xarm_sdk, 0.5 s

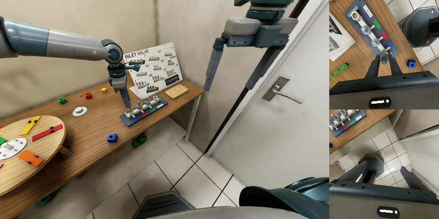R 391 -269 315, 0 0 -100, -12 -99 0, 128. L 600 103 111, 0 0 -100, -100 -4 0, 33. Base. Camera 134 -15 512, 68 -12 -72, -18 -98 0
right.set_servo_cartesian([391.2, -268.6, 315.2, 179.9, -0.1, -6.9])
right.set_gripper_position(850)
left.set_servo_cartesian([599.8, 102.9, 111.4, -180.0, -0.1, -87.9])
left.set_gripper_position(217)
base.move(0.0, 0.0, 0.0)

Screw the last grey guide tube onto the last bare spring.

left.set_servo_cartesian([600.9, 103.0, 85.3, -180.0, -0.1, -87.8])
left.set_gripper_position(151)
base.move(0.0, -0.1, 0.0)
